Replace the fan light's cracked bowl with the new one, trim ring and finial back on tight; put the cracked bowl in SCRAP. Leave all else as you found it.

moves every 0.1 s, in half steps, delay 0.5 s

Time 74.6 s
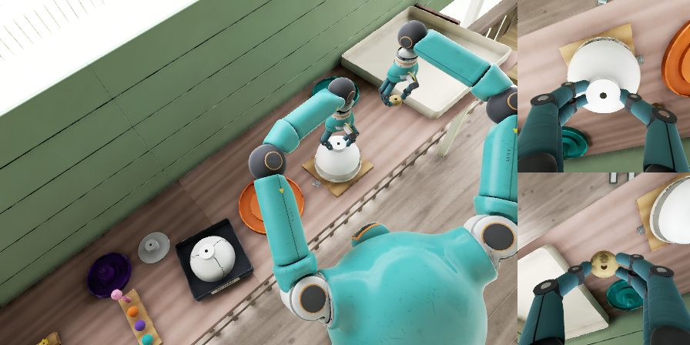C557 R584719451500600500403500476033t500475645i512525647m488524646e633682400 L533734423500600500405500467039t500528645i512472646m488472646e483674368

L500510500
L500510500
L500508500
L500508500
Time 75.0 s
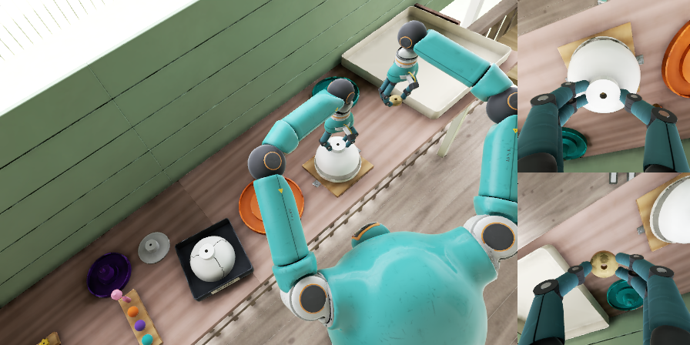C557 R584719451500600500403500476033t500475645i512525647m488524646e633682400 L533735423500600500406500467039t500528645i512472646m488472646e483675368

L500510500
L500510500
L500510500
L500510500e502498499
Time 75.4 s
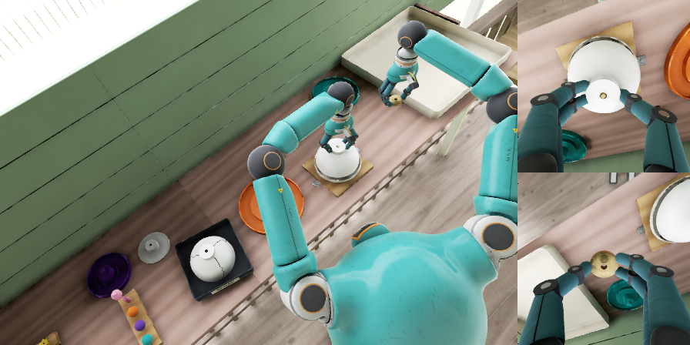C557 R584719451500600500403500476033t500475645i512525647m488524646e633682400 L533737423500600500405500467039t500528645i512472646m488472646e482676369

L500510500
L500510500
L500500500
hold
